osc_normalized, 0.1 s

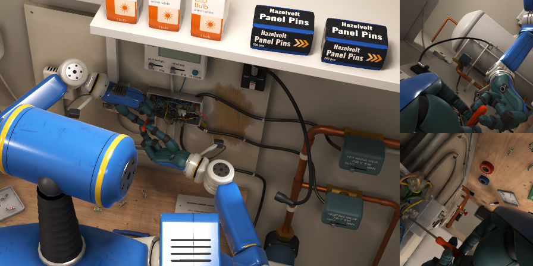R 594 -80 305, 32 64 70, 12 70 -70, 0, tips 15 38 124, 16 56 126, 6 45 62. L 615 -77 313, 9 -47 -88, 16 88 -45, 4, tips 16 -33 124, 15 -61 126, 7 -43 74. Camera -590 -215 1515, 70 0 -71, 6 -100 6

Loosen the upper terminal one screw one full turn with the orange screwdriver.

[0.000, -0.004, 0.003, -0.106, 0.017, -0.001, 1.00, 0.000, 0.000, 0.000, 0.000, 0.000, 0.000, 0.000, 0.000, 0.000, -0.002, -0.003, -0.001, 0.108, -0.018, -0.003, 0.91, 0.000, 0.000, 0.000, 0.000, 0.000, 0.000, 0.000, 0.000, 0.000]
